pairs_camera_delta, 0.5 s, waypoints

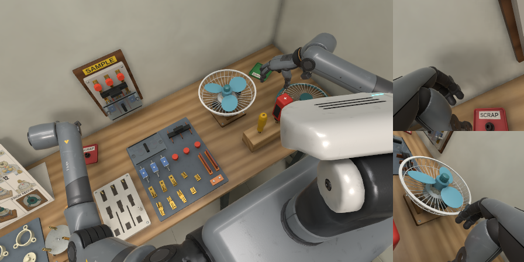R 303 -192 948, 8 49 87, -85 -41 32, 75, tips 16 1 124, 28 92 125, 6 93 124, -13 40 66. L -485 34 930, 9 49 87, 66 62 -42, 40, tips 17 -19 123, 26 -75 125, 6 -75 125, -13 -40 67. Base. Camera 928, -9 -49 -87

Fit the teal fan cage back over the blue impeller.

R: position x=+155 y=+21 z=+50 rotation rx=+0.2 ry=+2.6 rz=+4.1 grip=-1 thumb thumb_x=+0 thumb_y=+1 thumb_z=+0 index index_x=+0 index_y=+0 index_z=+0 middle middle_x=+0 middle_y=+0 middle_z=+0 ring ring_x=+0 ring_y=+0 ring_z=+0 | L: position x=+0 y=+0 z=+0 rotation rx=+0.0 ry=-0.1 rz=+0.0 grip=-1 thumb thumb_x=+0 thumb_y=+0 thumb_z=+0 index index_x=+0 index_y=+0 index_z=-1 middle middle_x=+0 middle_y=+0 middle_z=-1 ring ring_x=+0 ring_y=+0 ring_z=+1 | base forward=+0 left=+0 turn_left=+0.0
